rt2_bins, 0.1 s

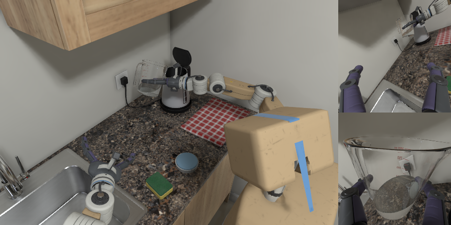R 689 -300 241, 95 30 -10, 23 -87 -44, 101, tips 0 -60 147, 0 57 148. L 501 114 258, 69 -70 -17, -68 -55 -49, 126, tips 0 81 142, 0 -81 143. Camera 13 416 829, 49 -61 -62, -79 -61 -1

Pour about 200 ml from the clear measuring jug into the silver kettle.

0 128 123 132 140 128 129 81 128 128 128 128 128 128 128 128 128 128 128 128 0 128 128 128 128 128 128
